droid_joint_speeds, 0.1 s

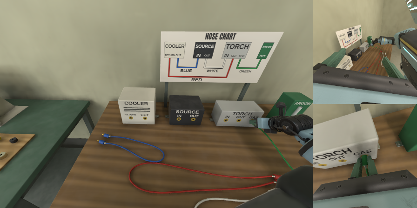R joints -3 60 26 93 -127 46 14, 453 -680 907, 69 -25 -68, -35 -94 -1, 16. L joints 78 50 -11 111 -54 72 -37, 411 199 1340, 12 -98 -16, -96 -7 -28, 110. Torso joints 464. Base. Head -19 37. Camera 160 -28 1396, 76 -25 -60, -32 -95 0

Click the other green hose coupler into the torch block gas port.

[-0.02, -0.01, 0.02, 0.01, 0.00, 0.00, -0.01, 1.00, 0.00, 0.00, 0.01, 0.00, 0.00, 0.00, 0.00, 0.00, 0.000, 0.000, 0.000, 0.00, 0.00, 0.00]
